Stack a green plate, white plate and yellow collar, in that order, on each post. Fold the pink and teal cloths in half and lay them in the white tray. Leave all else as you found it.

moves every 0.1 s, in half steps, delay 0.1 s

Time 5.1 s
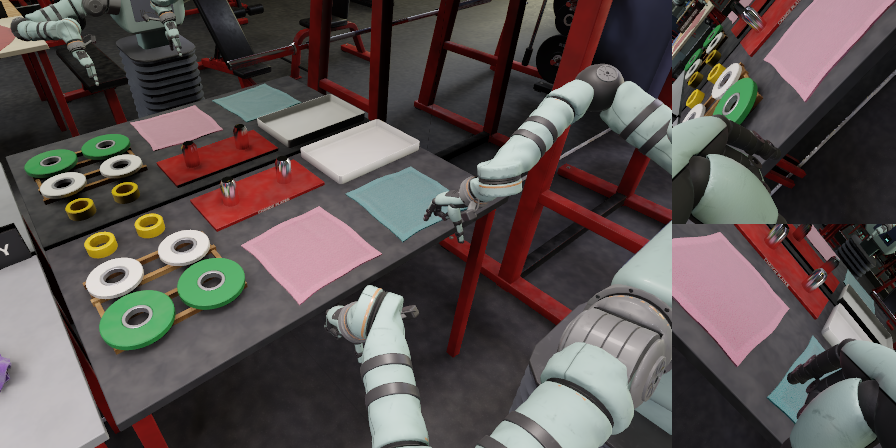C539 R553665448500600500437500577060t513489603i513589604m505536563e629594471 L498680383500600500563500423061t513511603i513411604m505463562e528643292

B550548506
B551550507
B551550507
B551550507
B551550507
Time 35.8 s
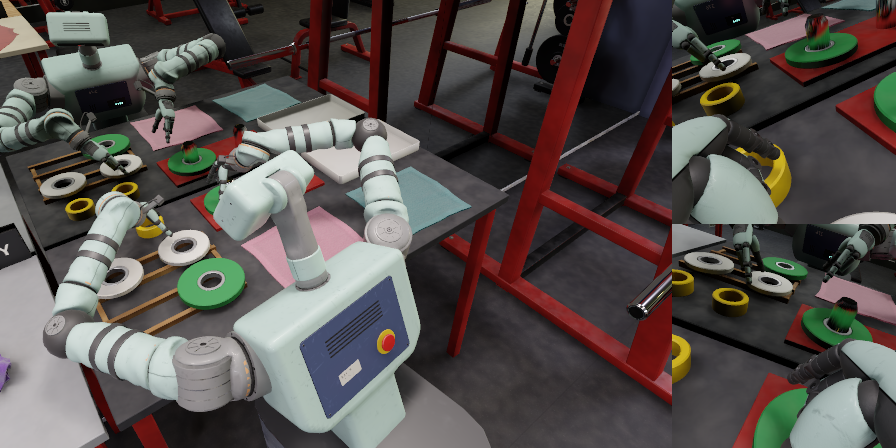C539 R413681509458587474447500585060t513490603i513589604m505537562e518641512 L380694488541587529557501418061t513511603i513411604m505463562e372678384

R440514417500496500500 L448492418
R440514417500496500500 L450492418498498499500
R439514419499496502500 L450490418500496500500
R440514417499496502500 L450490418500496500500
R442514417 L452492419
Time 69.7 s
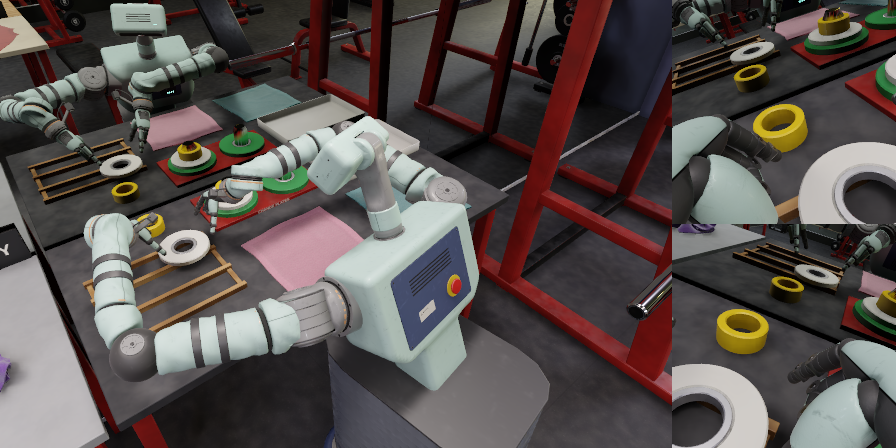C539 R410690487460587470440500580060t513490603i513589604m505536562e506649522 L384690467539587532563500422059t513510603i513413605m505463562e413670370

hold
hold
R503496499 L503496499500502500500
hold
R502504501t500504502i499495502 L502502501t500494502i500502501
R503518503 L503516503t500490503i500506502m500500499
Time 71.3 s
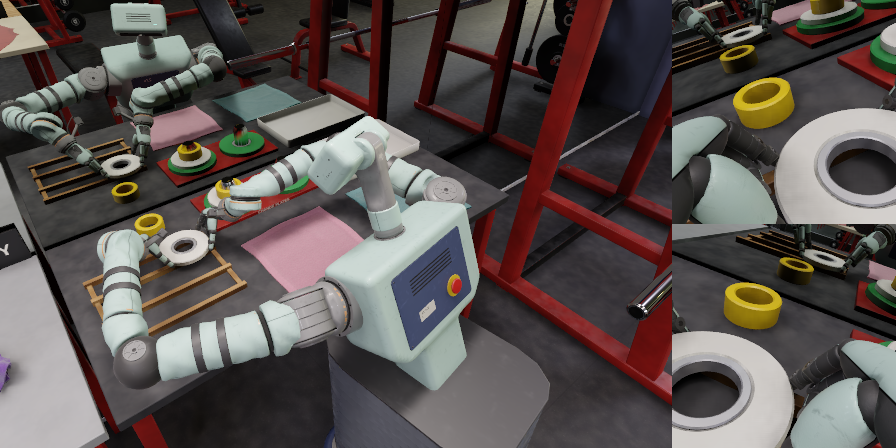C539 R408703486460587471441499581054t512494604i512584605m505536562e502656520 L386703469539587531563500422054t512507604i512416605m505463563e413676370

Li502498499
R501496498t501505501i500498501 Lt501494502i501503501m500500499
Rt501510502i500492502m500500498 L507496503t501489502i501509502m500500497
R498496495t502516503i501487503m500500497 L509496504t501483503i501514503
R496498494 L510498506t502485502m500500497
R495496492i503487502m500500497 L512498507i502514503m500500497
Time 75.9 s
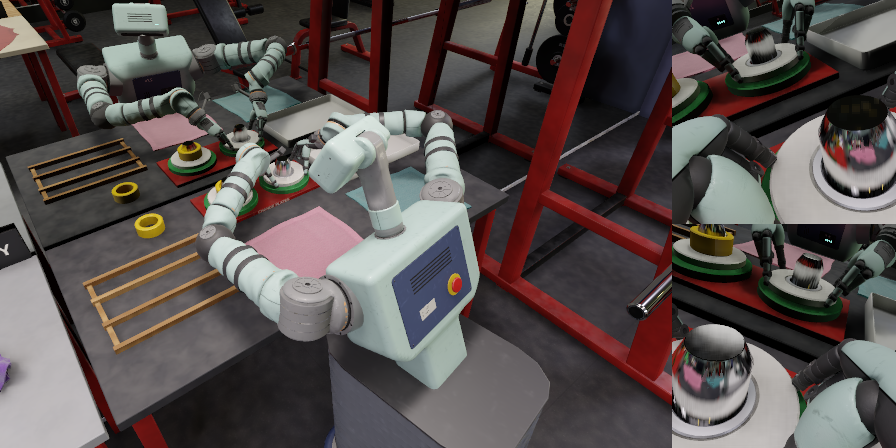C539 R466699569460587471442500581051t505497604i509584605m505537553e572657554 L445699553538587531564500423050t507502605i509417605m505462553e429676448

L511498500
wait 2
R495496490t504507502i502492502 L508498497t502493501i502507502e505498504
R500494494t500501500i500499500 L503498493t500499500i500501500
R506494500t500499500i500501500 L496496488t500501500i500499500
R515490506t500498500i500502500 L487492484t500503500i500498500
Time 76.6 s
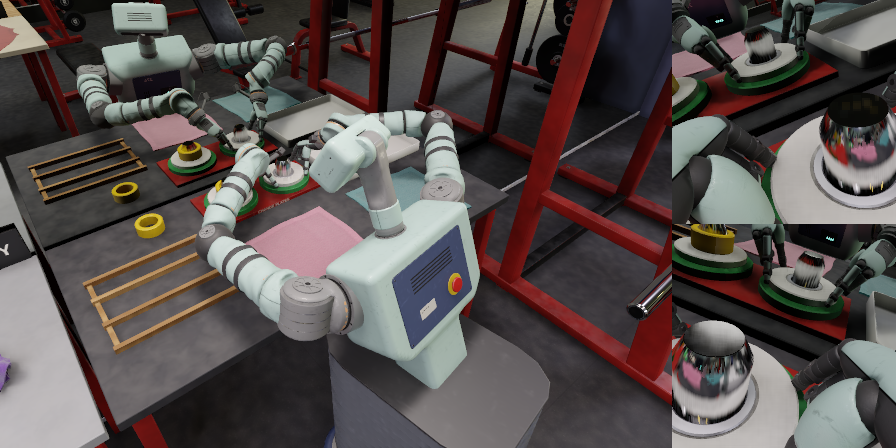C539 R466699569460587471441500581052t505496604i509584605m505537553e572657554 L445699552539587531563500422050t508502605i509416605m505462553e429675448

R518474509t500497499i500502499 L485482483t500504500i500497499
R514454508t503496499i502503499m500499504 L486472486t502506499i501496499m500501503
R509432504t505495499m500500505 L489466489t503505499i502496499m500500505
R509420499t506496500i503505499m500500505 L489462489t504504499i503497499m500500505
R517432496m500500505 L478454481m500500505
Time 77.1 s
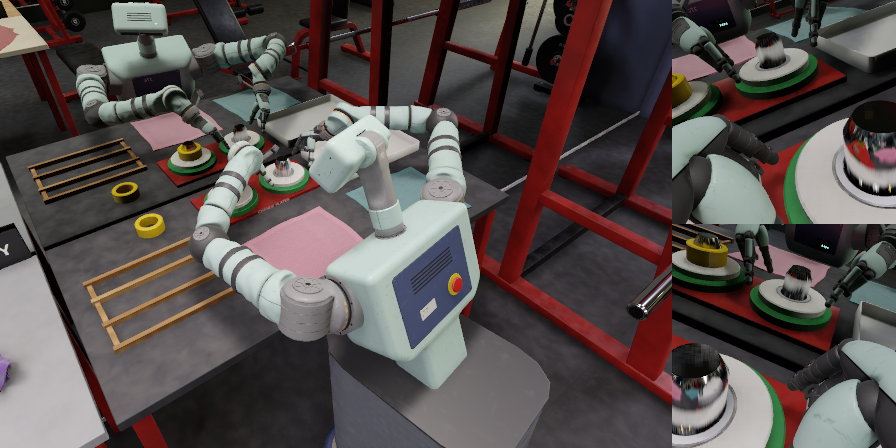C539 R469690571460587471441499580055t508492603i510584605m505537556e575654553 L442695549539587531562500422058t509508604i510412604m505463556e427674445

R526450493t503499500m500500504 L460448471t502502500m500500504
R535470492500498500500m500500503 L442448460500502500500i501497499m500501504
R543488493m500500502 L431450452
R550494494 L421464448
R552494492 L415480443
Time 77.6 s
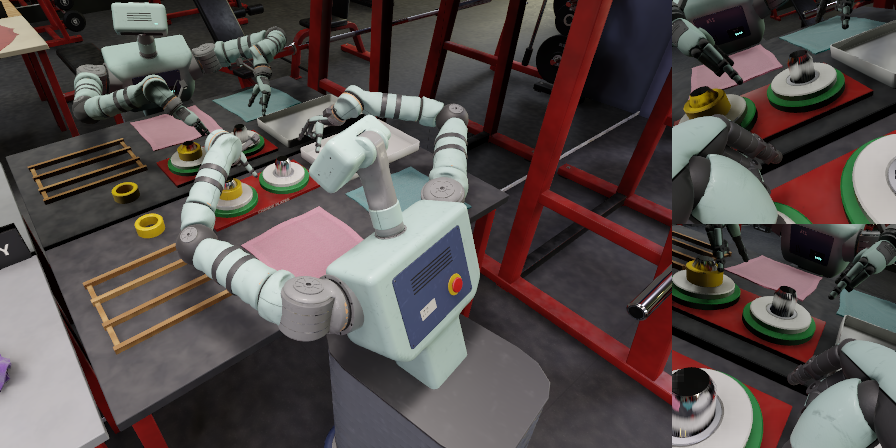C539 R477679570460587471440499580060t512490603i512589604m505537562e583651551 L429682541539587531562500421059t512511603i513414605m505464562e422668438

R553496491 L413490443
R555494491 L411498442
R556494494 L412504440
R554494493 L414510441500502500500
R555494491 L413516443
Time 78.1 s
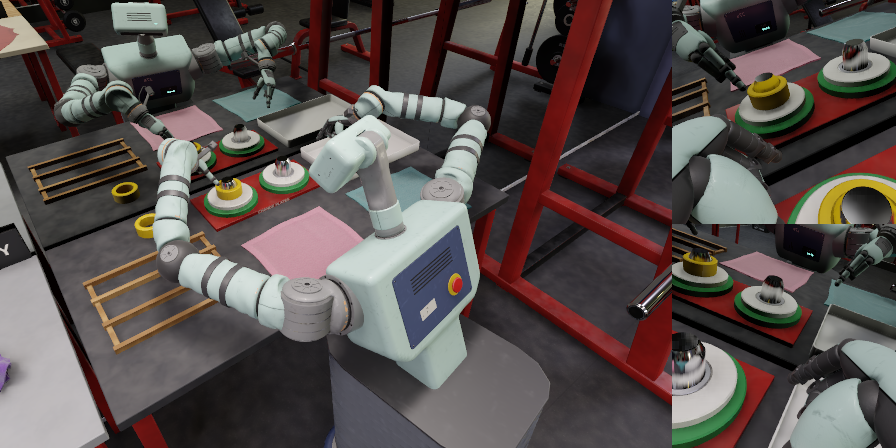C539 R492679569460587471440499580060t512490603i512589604m505537562e597650545 L404681526539587531562500421059t513511603i513414605m505464562e415670426

R554494493501498498500 L413520443
R554494493 L413520443
R554496493498498499500 L415522443
R552496494 L418520447499500502500
R547494495 L426518452
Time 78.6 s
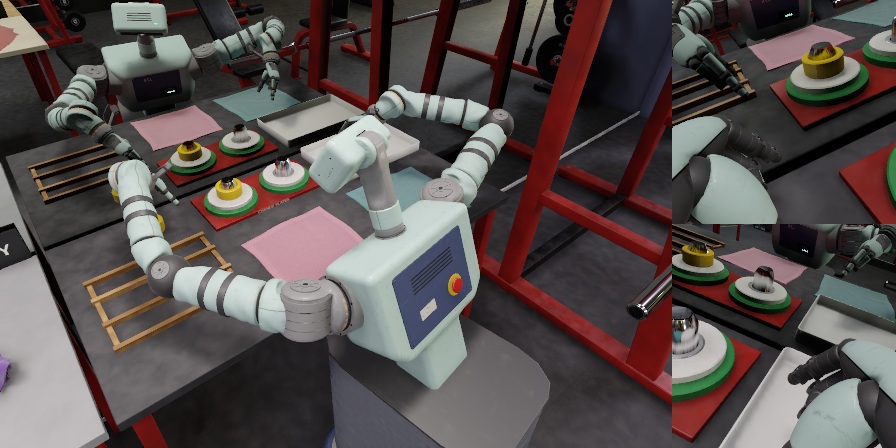C539 R507678567460587470439499579060t512490603i512589604m505537562e610649536 L379687511540587530561500421059t512511603i513414605m505464562e412673419

R536496495 L446514462
R523496496e511508494 L467506474
R510496497 L485502488
hold
R501496498
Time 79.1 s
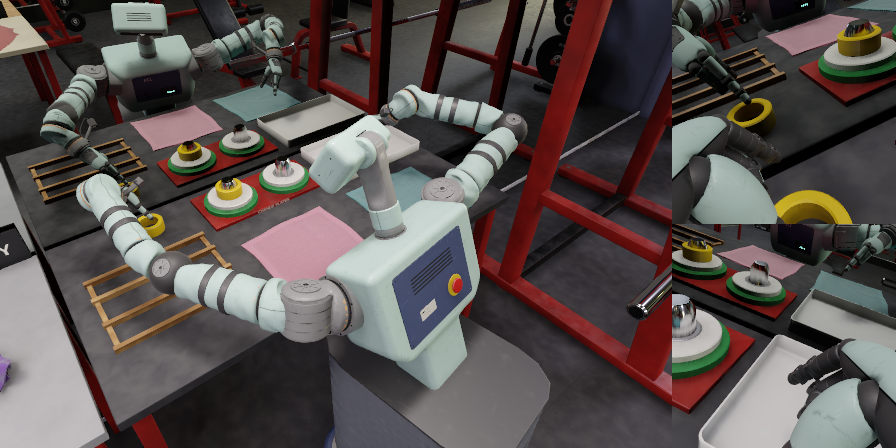C539 R516678566460587470439500579060t512490603i512589604m505537562e616649531 L366690503540587530560500420059t512511603i513414605m505464562e413671421

hold
hold
hold
L504496495
R500498496
hold
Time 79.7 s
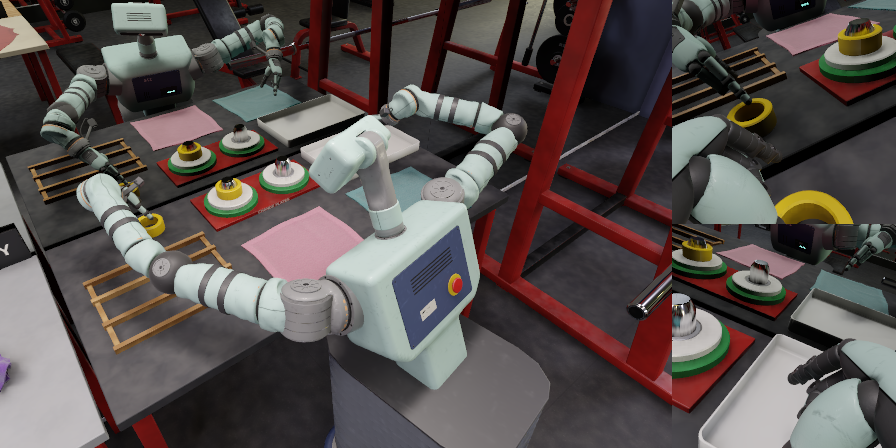C539 R516678566461587470439500579060t512490603i512589604m505537562e616649531 L366690503539587530561500421059t512511603i513414605m505464562e413671421

R501496498 L503496497
hold
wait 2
L504510495
L504528495
L501542496
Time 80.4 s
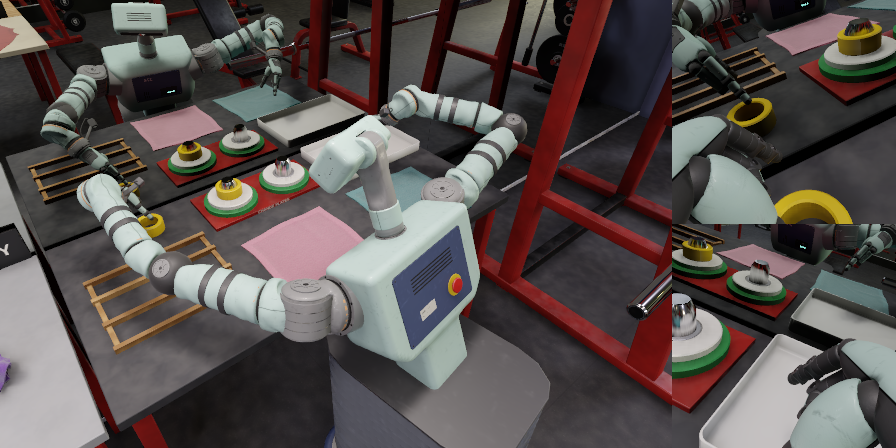C539 R516678566461587470439500579060t512490603i512589604m505537562e616649531 L366691503539587530561500420059t512511603i513414605m505464562e413672420

L501548496
L501540496
L501524496
L503510497
hold
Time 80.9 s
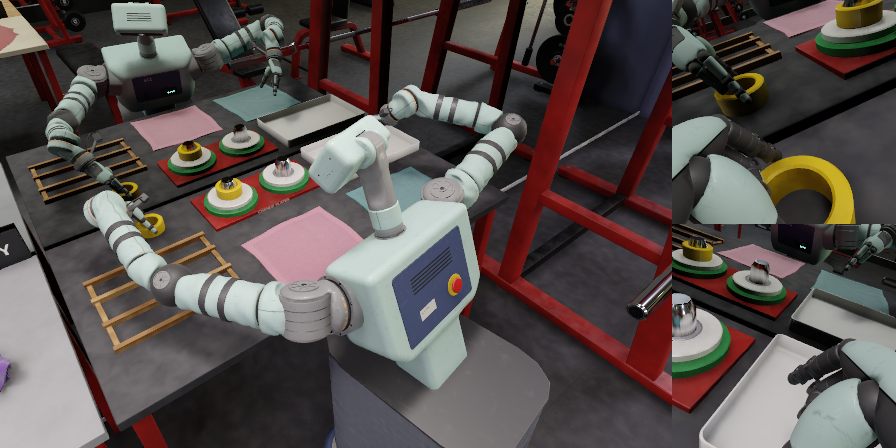C539 R515678566461587470439500579060t512490603i512589604m505537562e616649531 L365703503539587530561500420059t512511603i513414605m505464562e412679419

Li500497499
hold
hold
Lt500493502i500502501
L503496497502502501500t500491501i500505501
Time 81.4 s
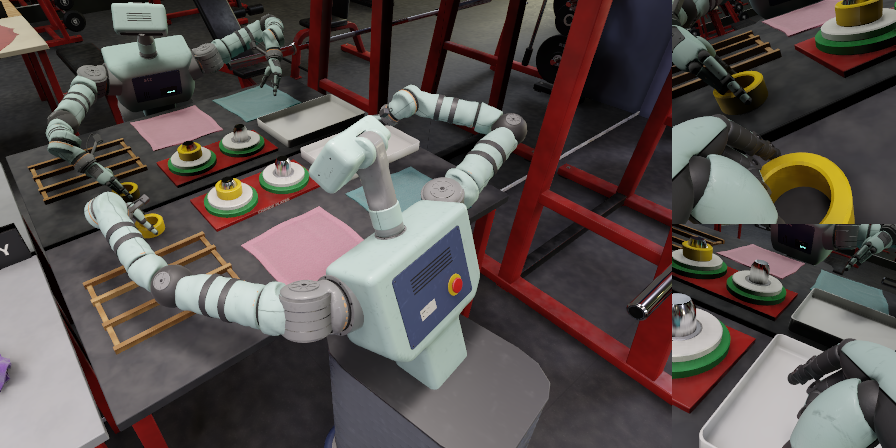C539 R515678566461587470439500579060t512490603i512589604m505537562e616649531 L366703503539587530561500421060t512511603i513411604m505464562e412679419

hold
Lt500495500i500505501
Lt500502500i500507500
Lt500494501i500507502m500500499
Lt501486501i500512502m500500498
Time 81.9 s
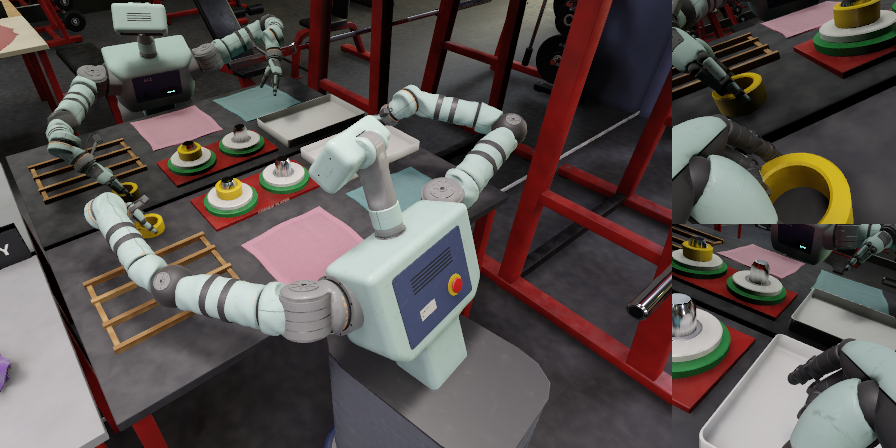C539 R515678566461587470439500579060t512490603i512589604m505537562e616649531 L366703503539587530560501420050t512503604i513418605m505464562e412679419

Lt501478501i501515502m500500497
L503490497t501481501i501516501m500500497e500490504
L509482499501498498500i501517501m500500497e499488502
L522470509i500517501m500500497
L538458519500498500500
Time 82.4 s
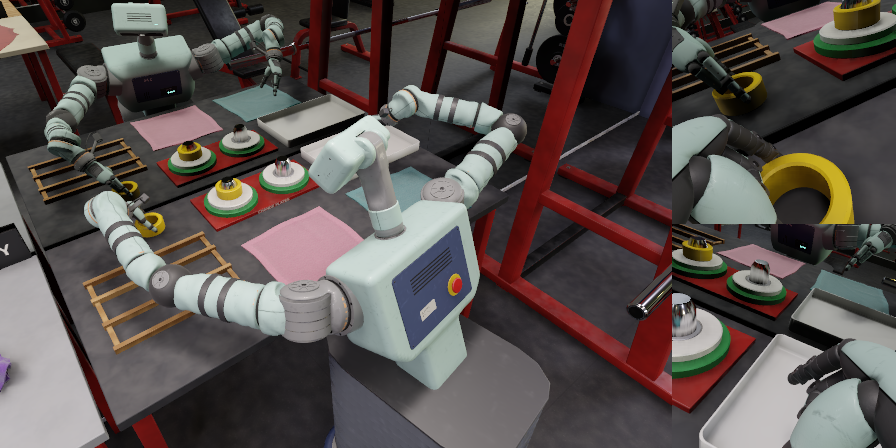C539 R515678566461587470439500579060t512490603i512589604m505537562e616649531 L366702503540587530560500420047t512501605i513419606m505464559e412678418

L556450532m500500497
L571446543
L576446547
L576446547m500499498
L576446547
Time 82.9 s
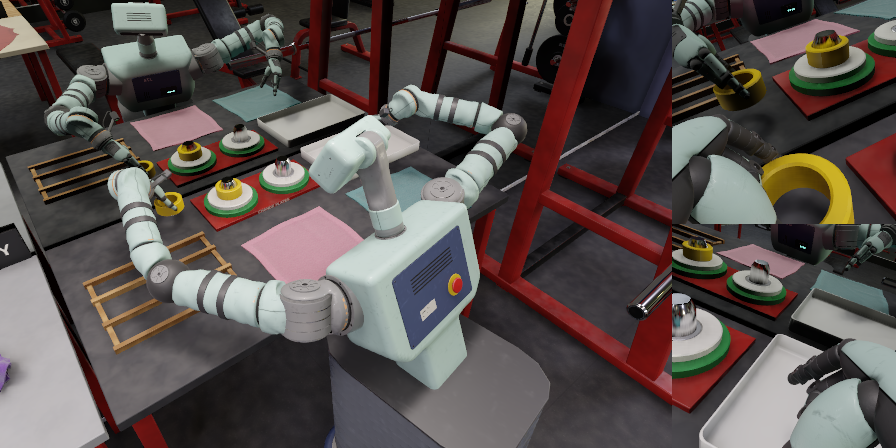C539 R515678566461587470439500579060t512490603i512589604m505537562e616649531 L382689513539587531561500421047t512501605i513419606m505464555e412674418

L576450547
L580458548
L582470549
L585482552
L587490553e523486545
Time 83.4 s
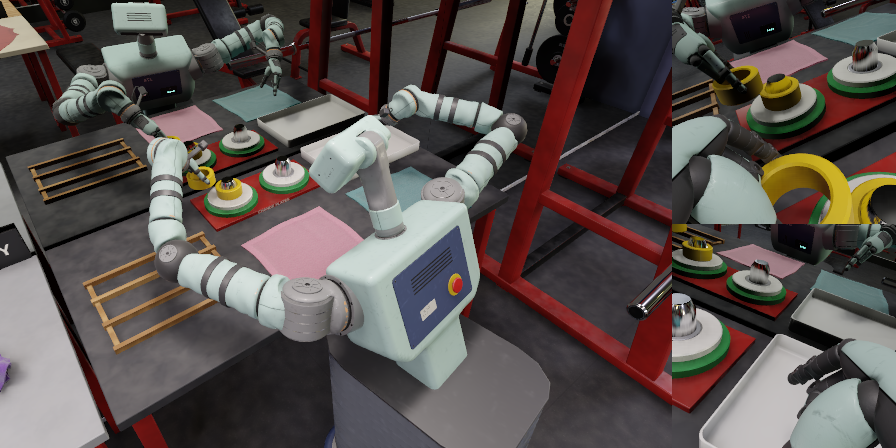C539 R516678566461587470439500579060t512490603i512589604m505537562e616649531 L404678527539587530561500421048t512501605i513419606m505463553e416668427

L585494552
L585494552
L587494553
L587494553
L587494553
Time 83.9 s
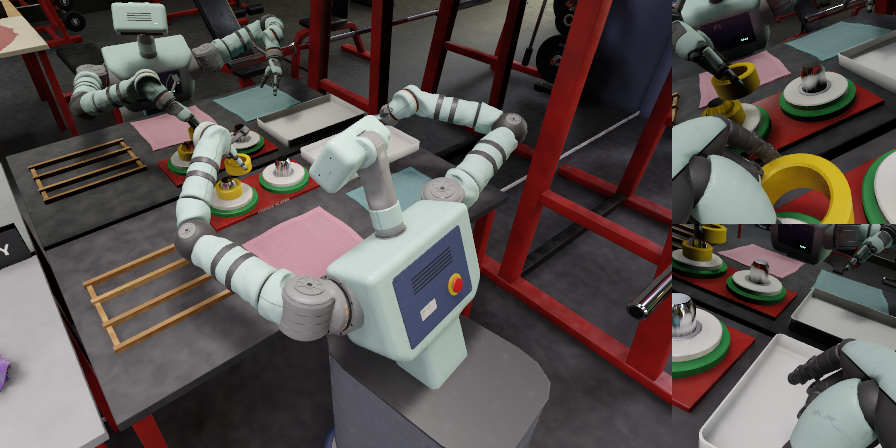C539 R516678566461587470439500579060t512490603i512589604m505537562e616649531 L428677543539587530561500421048t512501605i513419606m505463553e423664440

L585494552
L582494549
L573494543
L554496532
L536496518
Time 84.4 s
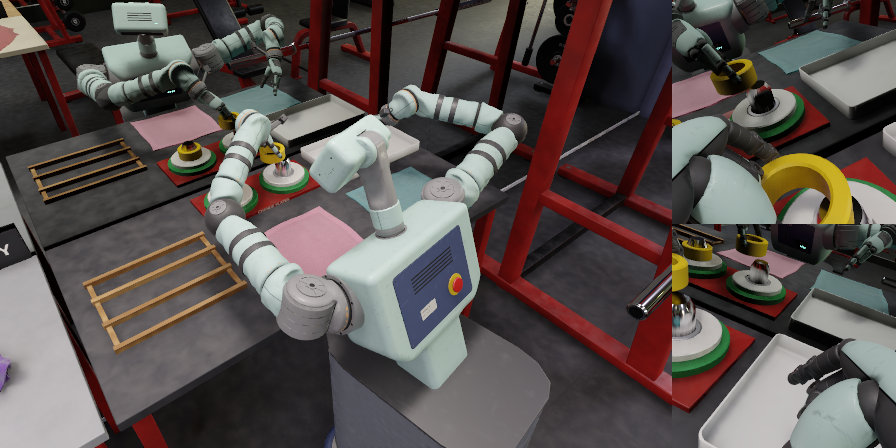C539 R516678566461587470439500579060t512490603i512589604m505537562e616649531 L451676558539587530561500421048t512501605i513419606m505463553e438661455

L517496507
hold
hold
hold
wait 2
L498494495
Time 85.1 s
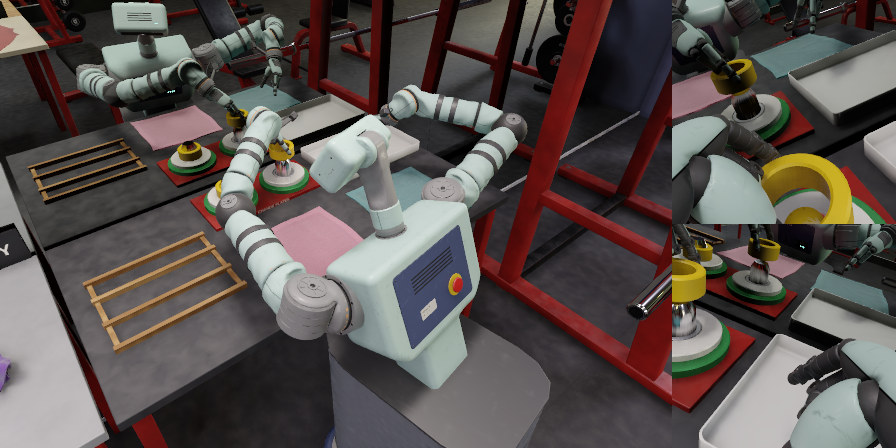C539 R516678566461587470439500579060t512490603i512589604m505537562e616649531 L456676561539587531561500421048t512501605i513419606m505463553e442661458

hold
hold
hold
L501504496
L501512496
L501522496
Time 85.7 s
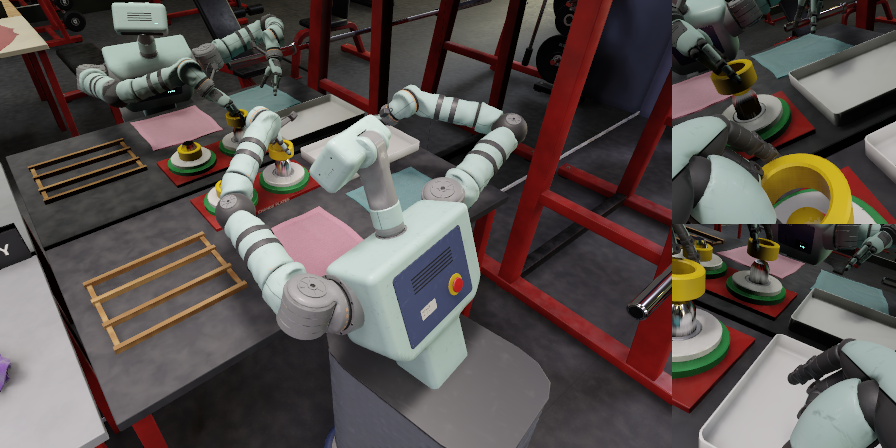C539 R516678566461587470439500579060t512490603i512589604m505537562e616649531 L455677561539587531561500421048t512501605i513419606m505463553e441661457

L501530496
L501538496
L501540496
L501538496e496520499
L501532496
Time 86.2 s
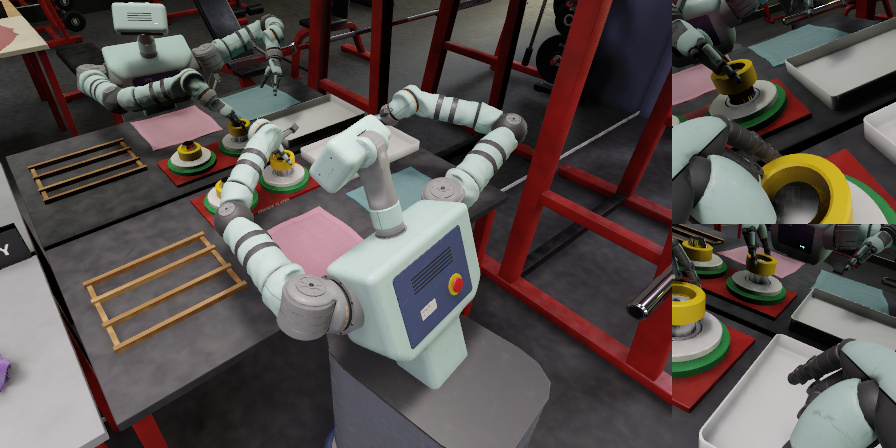C539 R516678566461587470439500579060t512490603i512589604m505537562e616649531 L456687561539587531561500421048t512501605i513419606m505463553e439667457

L500520496
L500508496
hold
L501498496
hold
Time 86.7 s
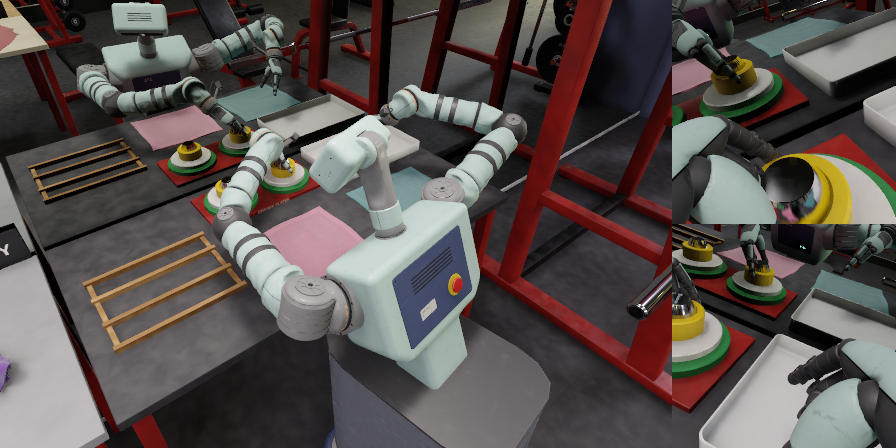C539 R516678566461587470439500579060t512490603i512589604m505537562e616649531 L456692561539587531561500421048t512501605i513419606m505463553e438669456

hold
Lt500491501i501508501
Lt500501500i500501500
L501498496500502500500i500499500
R501494496 L501496496t500501500i499499500
R501484496 L501484496t500501500i500498500
R500472496 L502468494t500502500i500498500
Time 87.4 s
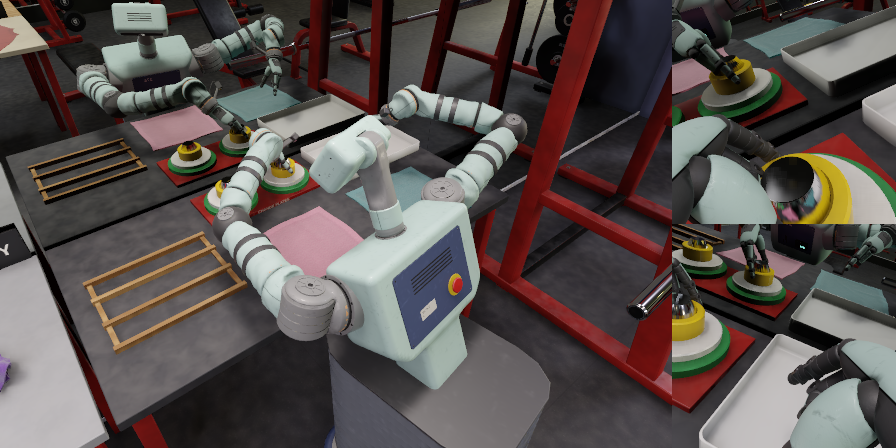C539 R516677566461587470439500579060t512490603i512589604m505537562e616649531 L456692561540587530560500420051t512504604i512417605m505463553e438669456

R492466488503500499500 L498450484499498502500t500506499i500495499m500501503
R483470478503498497500 L491442469497496503500m500501506
R466488461507496494500 L479454443493496506500t500504499m500501506
R450508446508496490500 L470472417493496508500m500500505
R439520436511496489500 L462486404490496509500m500500504
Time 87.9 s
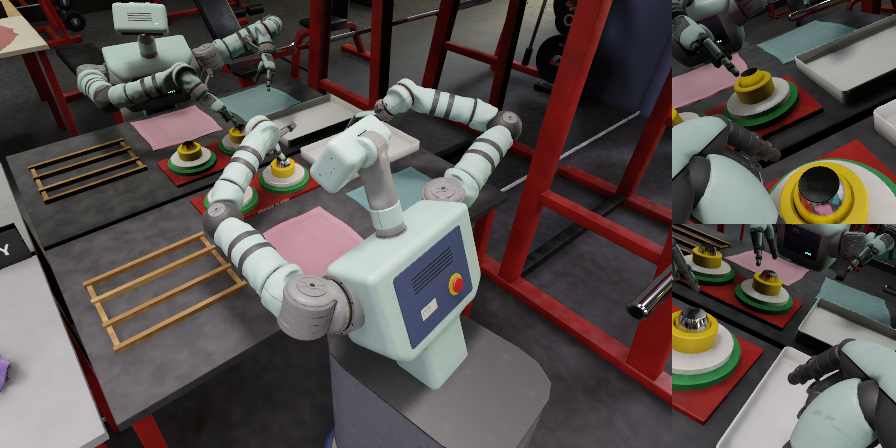C539 R510673560464589472438499578060t512490603i512589604m505537562e612649534 L453681552536589528562500422059t512510603i513412604m505464559e435663453

R436522432511496489500 L463494397487496510500e446482430
R436522432511496489500 L464496394487496512500
R439522431511494487500 L464496394487496512500
R437522430511494487500 L461498395487496512500
R436522432511496489500e395494532 L460502394487496512500
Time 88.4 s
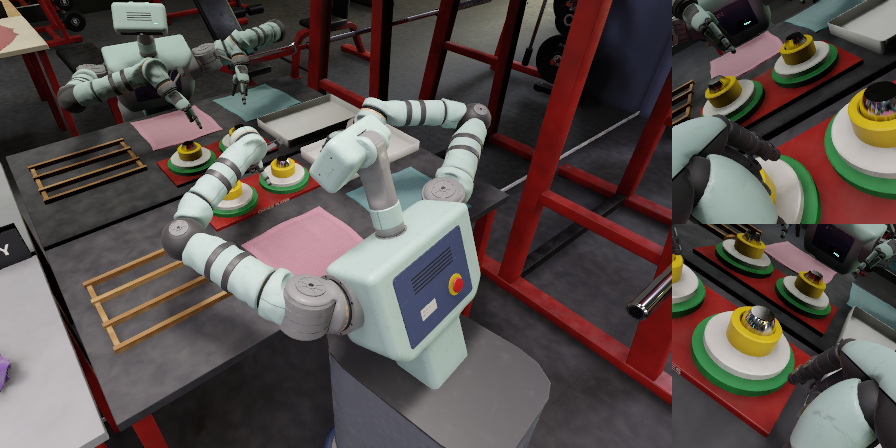C539 R493680543477595481434499575060t512490603i512589604m505537562e595648545 L442680524524595521566500425060t512510603i513412604m505464562e419658432

R438522433511496489500 L461508395487496512500
R439520431511494489500 L463516397487496512500
R438520433511494489500 L464522398487496512500
R440522434511496489500 L464528398487496512500
R440522434511496489500 L464532400486496509500
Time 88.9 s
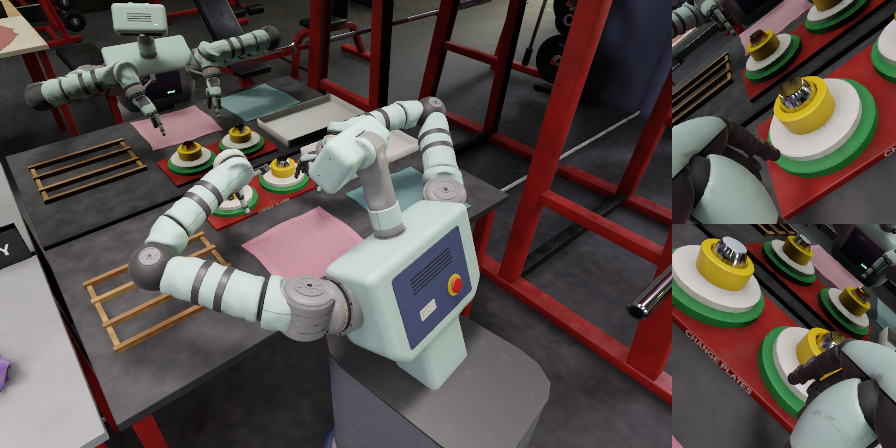C539 R475687525488599490431499572060t512490603i512589604m505537562e565645551 L430685496512599512569500428060t512510603i513412604m505464562e411655409

R441522436511496489500 L466532401486496509500
R445522438511496489500 L467530403487496510500
R450520442510496491500 L470526411489496511500
R461514457507496494500 L479518434491496507500
R476508474503498497500 L486510458494498504500
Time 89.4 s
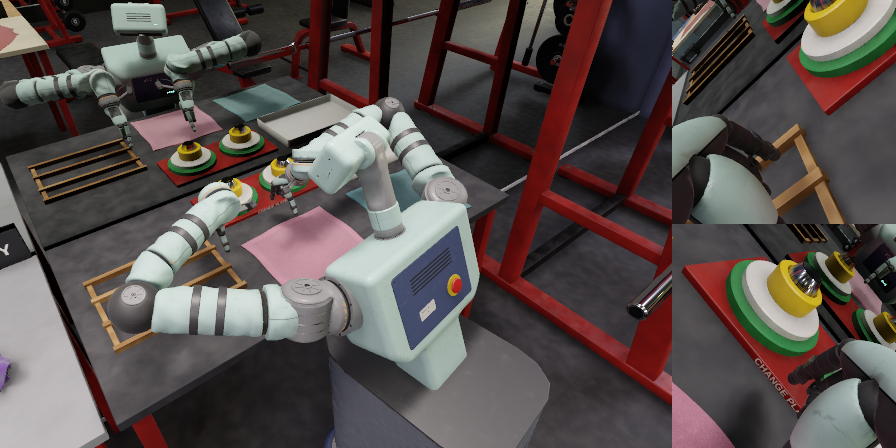C539 R459694509499600499428500570060t512490603i512589604m505537562e535642543 L420693470502600502572500430060t512510603i513412604m505464562e411656384

R491502490 L496504481497500503500
R501498498 L501500496497500501500
hold
L502496501
hold
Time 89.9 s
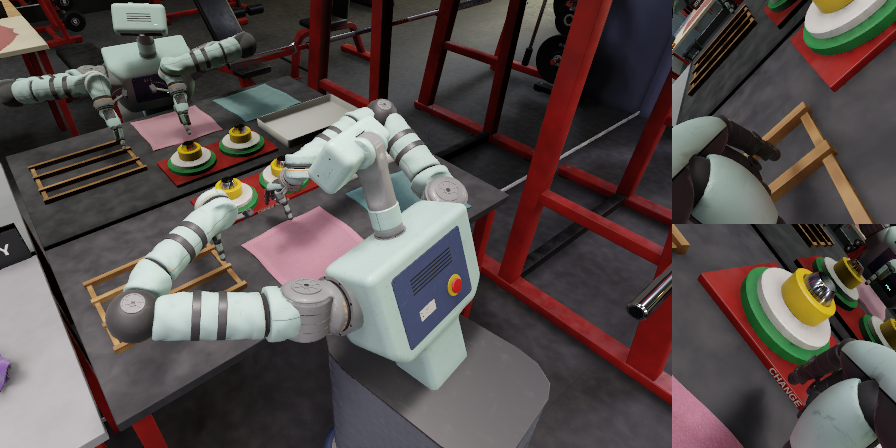C539 R457695506500600500428500569060t512490603i512589604m505537562e530642540 L419695466501600500572499431060t512510603i513412604m505464562e412655379

hold
L504496501
R504496501 L505496504
hold
R504498501
hold
